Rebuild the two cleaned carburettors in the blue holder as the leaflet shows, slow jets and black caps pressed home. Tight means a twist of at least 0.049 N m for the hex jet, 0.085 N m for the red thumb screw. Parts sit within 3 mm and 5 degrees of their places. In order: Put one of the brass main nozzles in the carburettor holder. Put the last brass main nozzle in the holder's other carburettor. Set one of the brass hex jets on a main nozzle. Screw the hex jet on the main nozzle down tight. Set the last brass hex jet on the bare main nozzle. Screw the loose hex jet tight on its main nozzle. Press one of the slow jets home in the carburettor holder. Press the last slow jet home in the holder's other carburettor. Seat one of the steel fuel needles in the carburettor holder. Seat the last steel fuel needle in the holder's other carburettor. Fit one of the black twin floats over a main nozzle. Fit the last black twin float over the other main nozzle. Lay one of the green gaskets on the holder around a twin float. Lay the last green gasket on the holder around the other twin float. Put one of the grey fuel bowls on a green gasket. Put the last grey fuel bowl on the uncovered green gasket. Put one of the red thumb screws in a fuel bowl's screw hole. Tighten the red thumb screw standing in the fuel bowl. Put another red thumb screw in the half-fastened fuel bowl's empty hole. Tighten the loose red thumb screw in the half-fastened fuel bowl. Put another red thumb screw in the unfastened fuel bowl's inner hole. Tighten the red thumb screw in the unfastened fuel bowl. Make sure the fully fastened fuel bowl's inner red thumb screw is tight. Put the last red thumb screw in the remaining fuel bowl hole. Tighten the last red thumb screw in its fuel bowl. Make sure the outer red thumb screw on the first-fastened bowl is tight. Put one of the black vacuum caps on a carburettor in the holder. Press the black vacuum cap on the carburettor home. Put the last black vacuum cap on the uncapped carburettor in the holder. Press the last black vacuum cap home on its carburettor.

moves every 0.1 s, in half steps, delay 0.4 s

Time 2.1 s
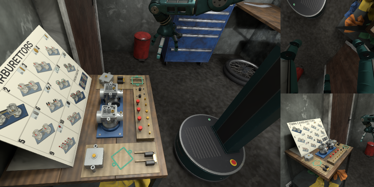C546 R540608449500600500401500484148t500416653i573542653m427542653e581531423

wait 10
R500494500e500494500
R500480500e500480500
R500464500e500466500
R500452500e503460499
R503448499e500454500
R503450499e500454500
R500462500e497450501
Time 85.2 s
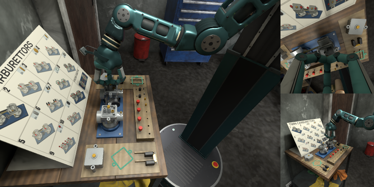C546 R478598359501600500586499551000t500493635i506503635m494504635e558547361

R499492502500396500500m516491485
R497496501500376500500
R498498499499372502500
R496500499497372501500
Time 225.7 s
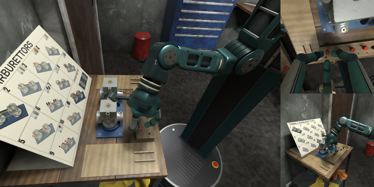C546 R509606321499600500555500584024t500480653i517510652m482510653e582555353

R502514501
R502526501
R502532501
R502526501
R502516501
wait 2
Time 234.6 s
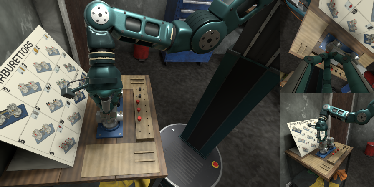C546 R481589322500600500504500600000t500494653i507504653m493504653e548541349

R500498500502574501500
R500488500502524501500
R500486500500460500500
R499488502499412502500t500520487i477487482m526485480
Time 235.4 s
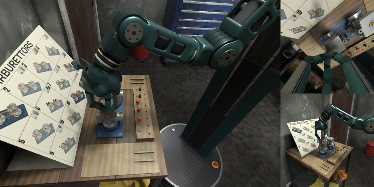C546 R481587322500600500578499562000t500494653i506504652m494503653e556546348

R496500499498380499500
R498500499498388499500t500520488i478487483m525486481
R502512501500428500500t500513492i486492490m517490488
R502522501500478500500t500506496i494497496m508495495
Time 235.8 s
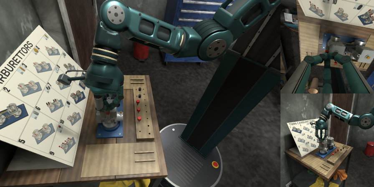C546 R482587322500600501507499600000t500494653i506504652m494503653e546539349

R500522500500542500500t500503498i498499498m504498497
R498514499500590500500t500507497i495497497m509495495
R500514500500616500500t500508496i493496496m510494494
R500514500500622500500t500509495i492495495m512493493
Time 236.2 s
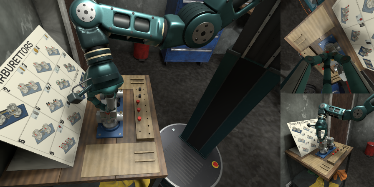C546 R481589322500600500446500584000t500494653i506504652m494504653e537532347

R500514500500624500500t500510495i490494495m513493493
R500512500500622500500t500511495i489494494m514492492
R500512500500622500500t500512494i488493493m515491491
R500510500500614500500t500513493i487492492m517490489
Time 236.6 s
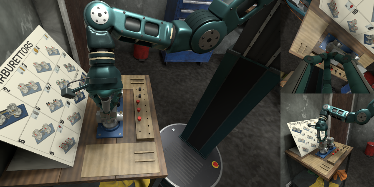C546 R481589322499600500503500600000t500493653i507504651m493504653e548541349

R500500500499576502500t500514493i486492492m518490489
R499488502499526502500t500515492i485491490m519489488
R499486502500462500500t500516491i484491489m519489487
R499490502500412500500
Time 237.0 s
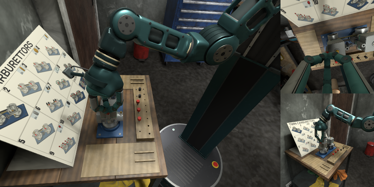C546 R481589322500600501576500565000t500494653i506504651m493504653e558547347

R499498502500386500500t500516491i483490489m520488486
R498498499497382501500t500517490i482490488m521488485
R496498499498380499500t500518490i481489487m522487484
R496500499500380500500t500519489i480488486m523487483
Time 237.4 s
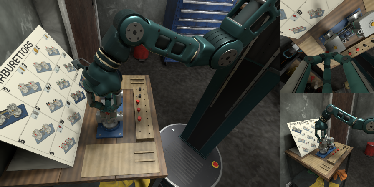C546 R481587322500600501578499562000t500494653i506504652m494503653e556546348

R498500499500380500500t500520488i479488485m524486482
R500502500498390499500t500518490i482489487m522488484
R500510500498428499500t500510494i490494493m513493491
R500522500500478500500t500504498i498499499m505497497
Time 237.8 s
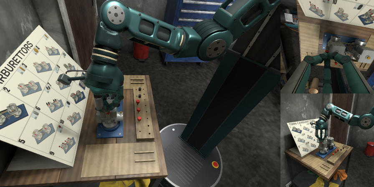C546 R481587322500600500506500600000t500494653i506504652m494503653e545539349

R500520500500540500500t500504498m505497497
R500514500500590500500t500507496i494497497m509495495
R500514500500616500500t500508496i493496496m510494494
R500514500501622498500t500509495i491495495m512493493
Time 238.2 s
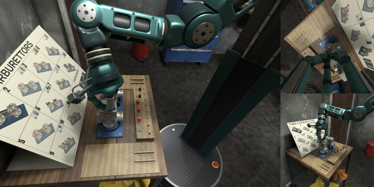C546 R481589322500600500447500585000t500494653i506504652m494504653e537532347

R500514500501624498500t500510494i490494494m513492492
R500514500500624500500t500511494m514492491
R500514500500622500500t500513494i488493493m516491490
R500512500499614502500t500514493i487492492m517490489
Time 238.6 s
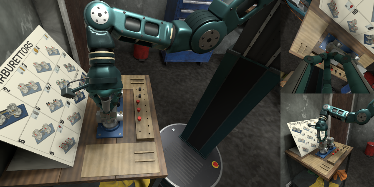C546 R481589322499600500503500600000t500493653i506504651m493504653e548541349

R500512500499576502500i486492492m518490489
Rt500515492i485491491m519489488
R498512499500508500500t500516491i484491489m520489486
Rt500517491i483490489m521488486
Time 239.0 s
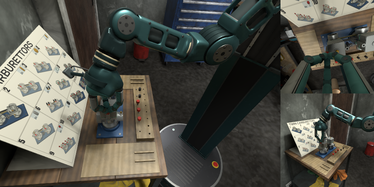C546 R481589322500600500576500565000t500494653i506504651m493504653e558547347

Rt500518490i482489488m522487485
R499510502i481489487m523487484
R499500502t500519489i480488486m524486483
R499488502500494500500t500520488i479488485m525486482
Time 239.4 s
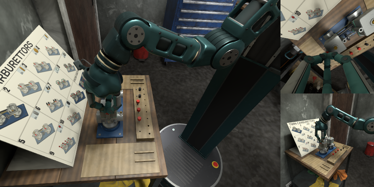C546 R481589322500600500589500545000t500494653i506504651m494504653e559547347

R499486502500454500500t500521487i478488483m525485480
R499490502500412500500t500519488i480488485m524486482
R501498503500386500500t500520488i479488484m525486481
R498498499499382502500t500521487i478487483m525485480
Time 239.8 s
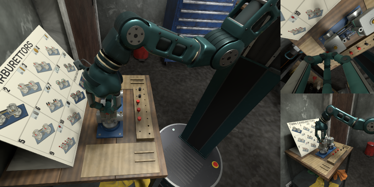C546 R481589322500600500588500547000t500494653i506503652m494503653e559547347

R496500499499380502500t500522486i477487482m526485479
R496500499500380500500i476486481m527484478
R498500499500380500500t500523485m528484477
R498500499498388499500t500521487i478487483m525486480
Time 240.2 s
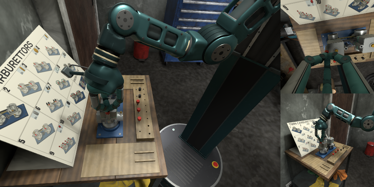C546 R482587323500600501537499593000t500494653i506503652m494503653e552543349

R500512500498428499500t500513492i486492491m517490488
R500522500501478498500t500506496i495497496m508495494
R502522501501542498500t500503498i499499499m504498497
R500516500500590500500
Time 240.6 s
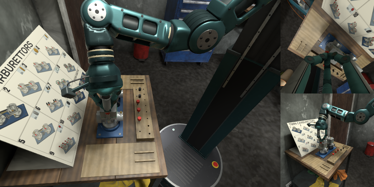C546 R481588322499600500457500590000t500494653i506503651m494503653e539534348

R501514498500616500500
R501514498500622500500t500508496i493496496m508495496
R501514498500624500500t500516491i483490488m518490488
R501514498500622500500t500523485i475485480m526485479
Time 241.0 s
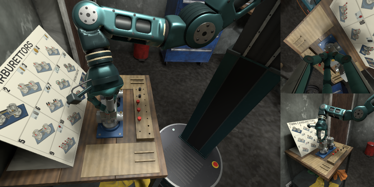C546 R481589322500600500463500593000t500493653i507504652m494503652e538533348

R501514498500622500500t500521488i478487484m524486483
R500512500499614502500t500516491i484490489m519489488
R500500500499576502500t500512494i489493493m514492492
R500488500499526502500t500508496i494496497m509495496
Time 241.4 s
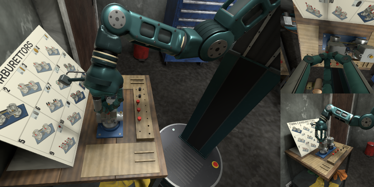C546 R481589322500600501553499585000t500493652i506503651m494503651e554544349

R500488500500462500500t500508497m509495496
R500492500500412500500t500509496i493496496m510494495
R499496502500386500500t500510495i491495495m511494494
R497496501499382502500t500511495i490494495m512493493
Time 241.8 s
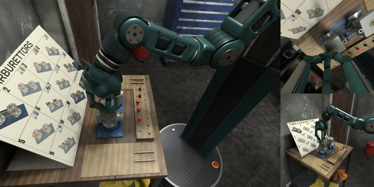C546 R481589322500600500588500547000t500493653i506504651m494503652e558547347

R496498499499380502500t500512494i489494494m513492492
R496500499498380499500i488493493m514492491
R496500499498382499500t500513493i487492492m516491490
R498502499498390499500t500507497i494497497m508495496
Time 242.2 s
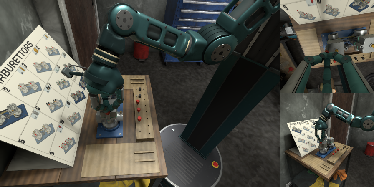C546 R482587323500600501537499593000t500493653i507504652m494504653e552543349

R501512498500426500500t500505497i497498498m506497497
R502522501500478500500t500505497
R502520501500542500500
R500514500500590500500t500508495i492496495m510494494
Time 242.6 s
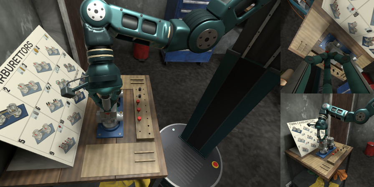C546 R481588322500600500458500591000t500493654i507504652m494504653e539534348

R500514500500616500500t500509495i491495495m511494494
R500514500500622500500t500510495i490494494m512493493
R500514500500624500500t500512495i488493493m514492492
R500514500500624500500t500512494m515492491
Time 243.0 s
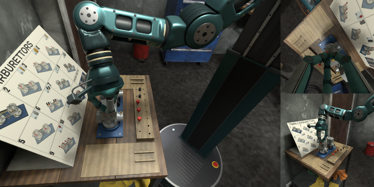C546 R481589322500600500472500596000t500493653i507504652m494504653e541536349

R500514500500622500500t500513494i486492492m516491491
R500512500500614500500t500514493i485492491m517490490
R500500500500576500500t500514492i484491490m518490488
R500490500499526502500t500515491i483490489m519489487
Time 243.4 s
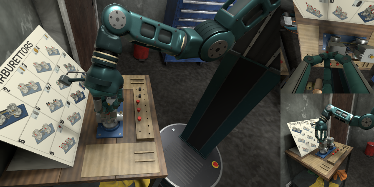C546 R481589322500600500553500585000t500494653i507504652m494504653e554545349

R500488500500462500500t500516491i483490488m520489486
R499490502500412500500i484491489m519489487
R499494502499386502500t500516491i483490488m520489486
R497496501499380502500t500517490i482490487m521488485
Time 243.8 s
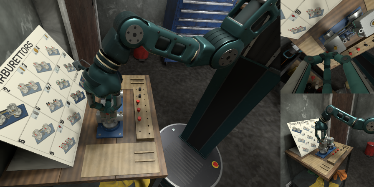C546 R481589322501600500588499547000t500494653i506504652m494503653e559547347

R498500499499380502500t500518490i481489487
R496500499498380499500t500519489i480489486m522487484
R496500499498382499500i480488485m523487483
R498500499500390500500t500517490i482490487m521488485
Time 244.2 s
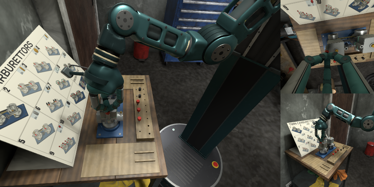C546 R482587323500600501537499593000t500494653i506504652m494503653e552543349

R500512500500428500500t500510494i490494494m512493492
R500522500500476500500t500504497i498499498m505497497
R502520501500540500500m505497497
R500516500500590500500t500504497m504497497
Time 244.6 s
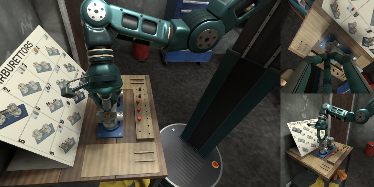C546 R481588322500600500458500591000t500494653i506504652m494503653e539534348

R500516500501616498500m504498498
R501514498501622498500
R501514498500624500500t500508496i492496496m508495496
R501514498499624502500t500516491i483490488m518490488
